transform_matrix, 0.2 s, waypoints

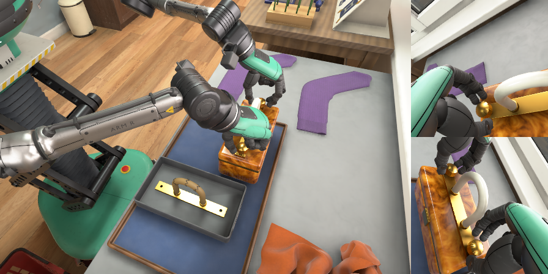R 636 -14 846, 0 0 -100, 77 64 0, 29, tips 15 25 124, 24 69 125, 6 69 125, -10 40 63, -22 39 57. L 652 139 845, 1 -1 -100, -98 -22 -1, 29, tips 15 -25 124, 24 -69 125, 6 -69 125, -10 -41 63, -21 -39 57. Camera 662 -340 1270, -20 60 -78, 96 29 -3
right matrix: -0.642 0.767 0.003 0.636 0.767 0.642 -0.002 -0.014 -0.004 0.001 -1.000 0.846; gripper: 0.029; thumb: 0.015 0.025 0.124; index: 0.024 0.069 0.125; middle: 0.006 0.069 0.125; ring: -0.010 0.040 0.063; little: -0.022 0.039 0.057
left matrix: 0.218 -0.976 0.007 0.652 -0.976 -0.218 -0.007 0.139 0.008 -0.005 -1.000 0.845; gripper: 0.029; thumb: 0.015 -0.025 0.124; index: 0.024 -0.069 0.125; middle: 0.006 -0.069 0.125; ring: -0.010 -0.041 0.063; little: -0.021 -0.039 0.057

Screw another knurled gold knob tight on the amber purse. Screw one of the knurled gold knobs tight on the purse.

right matrix: -0.722 0.692 -0.002 0.636 0.692 0.722 0.004 -0.014 0.005 0.002 -1.000 0.846; gripper: 0.020; thumb: 0.015 0.029 0.124; index: 0.024 0.066 0.125; middle: 0.006 0.064 0.125; ring: -0.010 0.040 0.066; little: -0.021 0.039 0.059
left matrix: 0.386 -0.923 0.002 0.651 -0.923 -0.386 0.006 0.140 -0.004 -0.004 -1.000 0.845; gripper: 0.021; thumb: 0.015 -0.029 0.124; index: 0.024 -0.065 0.125; middle: 0.006 -0.064 0.125; ring: -0.010 -0.041 0.066; little: -0.021 -0.039 0.060
